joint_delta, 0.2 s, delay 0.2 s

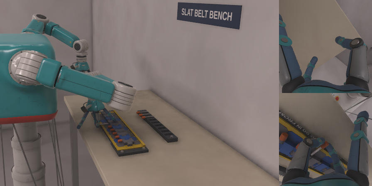R joints 68 27 -78 119 65 -91 13, 308 -48 26, 8 1 -100, 0 100 1, 6, tips 0 -10 123, 84 0 118, 0 9 123, -86 0 117. L joints 77 99 -89 130 -89 68 -132, 325 399 106, 1 0 -100, -100 -1 -1, 62, tips 0 37 123, 97 0 108, 0 -38 123, -96 0 108. Torso joints 471. Base. Camera 8 -1377 586, 34 90 -29, 94 -35 3

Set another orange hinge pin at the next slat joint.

R499501500498502501497494t500509495i503500498m500487492r494500495 Lt500500500i500500500m500500500r500500500
